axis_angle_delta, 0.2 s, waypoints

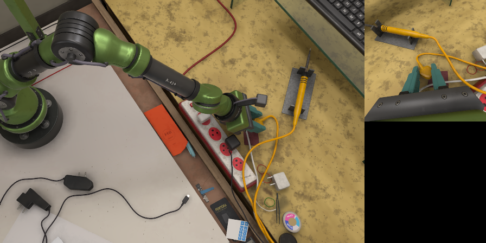R 617 99 27, 64 17 -75, 33 -94 6, 31. Camera 497 -290 941, -8 36 -93, 98 21 0

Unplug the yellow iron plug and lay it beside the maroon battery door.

position: 0.0 0.1 -0.1; rotation: 0.20 0.51 0.84 0.5; gripper: 4.2
